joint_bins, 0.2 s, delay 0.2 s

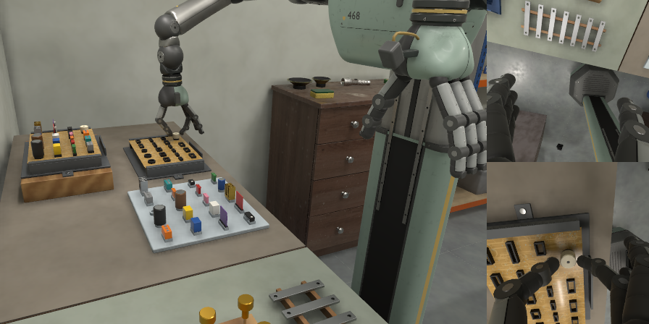R joints 96 87 -122 102 -66 -3 -67, 361 -533 51, -3 2 -100, -99 16 3, 22, tips 0 -20 143, 23 78 145, 0 19 146, -23 78 145. L joints 141 59 -134 131 -77 19 -115, 399 311 273, 0 1 -100, 0 -100 -1, 126, tips 0 76 145, 23 -74 147, 0 -74 147, -23 -74 147. Torso joints 791. Base. Camera 860 598 433, -52 -77 -37, -84 55 3

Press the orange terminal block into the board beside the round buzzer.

127 115 134 137 123 128 151 59 128 127 129 128 137 123 128 128 128 128 137 123 128 128 128 128 128 128 128 255 128 128 128 128 128 128 128 128 128 128 128 128 128 128 128 128
